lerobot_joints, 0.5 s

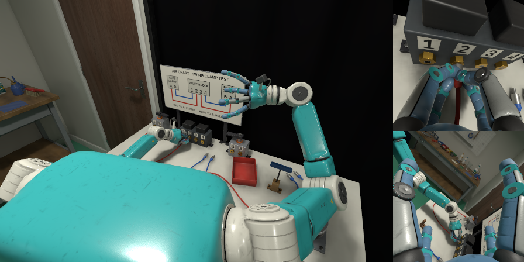R joints 52 43 -3 104 123 -71 68, 423 -138 451, -5 100 -7, 99 4 -14, 126, tips 0 -73 123, 72 0 123, 0 72 123, -72 0 123. L joints 44 10 -13 63 -146 47 -37, 692 110 53, 70 -44 -56, 25 -58 77, 4, tips 0 1 119, 6 0 122, 0 -16 121, -14 0 122. Torso joints 488. Base. Camera -182 -222 719, 80 24 -55, 27 -96 -4
{"right_j1.pos": 51.8, "right_j2.pos": 42.7, "right_j3.pos": -3.0, "right_j4.pos": 103.6, "right_j5.pos": 123.0, "right_j6.pos": -71.2, "right_j7.pos": 67.7, "right_grip.pos": 100, "right_thumb_x.pos": 0.0, "right_thumb_y.pos": -72.6, "right_thumb_z.pos": 123.2, "right_index_x.pos": 72.4, "right_index_y.pos": 0.0, "right_index_z.pos": 123.3, "right_middle_x.pos": 0.0, "right_middle_y.pos": 72.4, "right_middle_z.pos": 123.3, "right_ring_x.pos": -72.4, "right_ring_y.pos": 0.0, "right_ring_z.pos": 123.3, "left_j1.pos": 44.4, "left_j2.pos": 9.5, "left_j3.pos": -13.4, "left_j4.pos": 62.6, "left_j5.pos": -146.1, "left_j6.pos": 46.5, "left_j7.pos": -36.8, "left_grip.pos": 3, "left_thumb_x.pos": 0.0, "left_thumb_y.pos": 0.8, "left_thumb_z.pos": 119.1, "left_index_x.pos": 5.8, "left_index_y.pos": 0.0, "left_index_z.pos": 122.1, "left_middle_x.pos": 0.0, "left_middle_y.pos": -16.4, "left_middle_z.pos": 121.1, "left_ring_x.pos": -14.0, "left_ring_y.pos": 0.0, "left_ring_z.pos": 121.8, "t1.pos": 488.3, "forward.pos": 0.0, "left.pos": 0.0, "turn_left.pos": 0.0}

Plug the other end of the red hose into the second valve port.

{"right_j1.pos": 51.9, "right_j2.pos": 42.4, "right_j3.pos": -3.2, "right_j4.pos": 102.5, "right_j5.pos": 123.1, "right_j6.pos": -71.6, "right_j7.pos": 67.0, "right_grip.pos": 100, "right_thumb_x.pos": 0.0, "right_thumb_y.pos": -72.5, "right_thumb_z.pos": 123.2, "right_index_x.pos": 72.3, "right_index_y.pos": 0.0, "right_index_z.pos": 123.3, "right_middle_x.pos": 0.0, "right_middle_y.pos": 72.3, "right_middle_z.pos": 123.3, "right_ring_x.pos": -72.3, "right_ring_y.pos": 0.0, "right_ring_z.pos": 123.3, "left_j1.pos": 47.6, "left_j2.pos": 8.9, "left_j3.pos": -13.5, "left_j4.pos": 56.5, "left_j5.pos": -144.4, "left_j6.pos": 43.9, "left_j7.pos": -38.5, "left_grip.pos": 0, "left_thumb_x.pos": 0.0, "left_thumb_y.pos": -27.1, "left_thumb_z.pos": 90.1, "left_index_x.pos": -35.1, "left_index_y.pos": 0.0, "left_index_z.pos": 68.2, "left_middle_x.pos": 0.0, "left_middle_y.pos": 25.7, "left_middle_z.pos": 77.2, "left_ring_x.pos": 27.9, "left_ring_y.pos": 0.0, "left_ring_z.pos": 74.8, "t1.pos": 488.3, "forward.pos": 0.1, "left.pos": 0.0, "turn_left.pos": 0.0}
